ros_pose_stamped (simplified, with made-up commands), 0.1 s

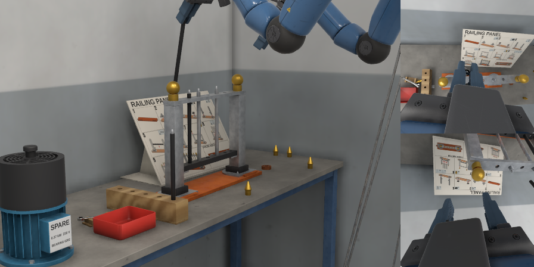R 613 -218 442, 55 19 -81, -32 95 0, 56. L 680 103 526, 66 -10 -74, -16 -99 -2, 11. Base. Camera -434 1479 483, 60 -78 -17, -79 -61 -1
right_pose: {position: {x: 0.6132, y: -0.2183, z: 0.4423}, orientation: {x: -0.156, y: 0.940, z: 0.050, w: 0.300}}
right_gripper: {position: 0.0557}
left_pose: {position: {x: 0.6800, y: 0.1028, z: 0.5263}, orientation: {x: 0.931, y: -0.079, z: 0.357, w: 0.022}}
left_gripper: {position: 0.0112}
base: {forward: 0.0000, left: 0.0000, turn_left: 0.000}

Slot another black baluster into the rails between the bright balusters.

right_pose: {position: {x: 0.6130, y: -0.2185, z: 0.4424}, orientation: {x: -0.156, y: 0.940, z: 0.050, w: 0.300}}
left_pose: {position: {x: 0.6759, y: 0.0496, z: 0.5388}, orientation: {x: 0.933, y: -0.162, z: 0.316, w: 0.051}}
left_gripper: {position: 0.0002}
base: {forward: 0.0000, left: -0.0001, turn_left: 0.000}
